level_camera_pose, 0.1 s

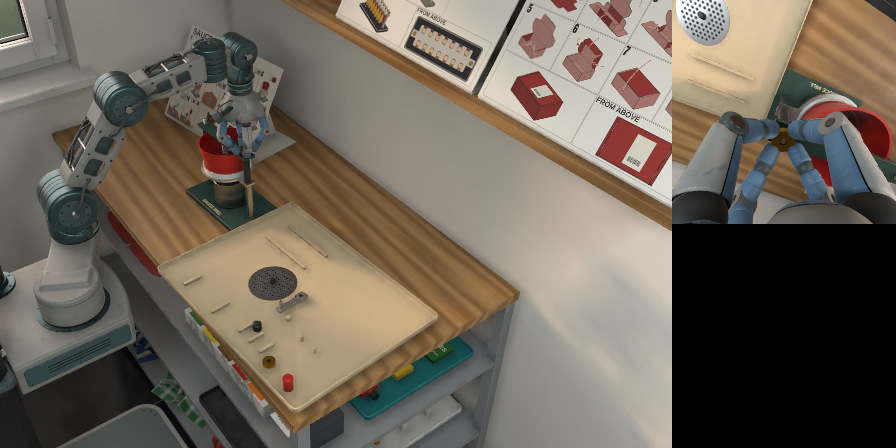R -221 1032 1583, 0 100 0, -30 0 95, 21, tips 0 -21 157, 20 0 156, 0 20 157, -21 0 157. Base. Camera 1263, 0 63 78, 100 -1 0
R445758646500600500470500595021t500500500i500500500m500500500r500500500 B500500500

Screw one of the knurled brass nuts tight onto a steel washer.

R445758646500600500519500598007t500515492i479500488m500478487r523500487
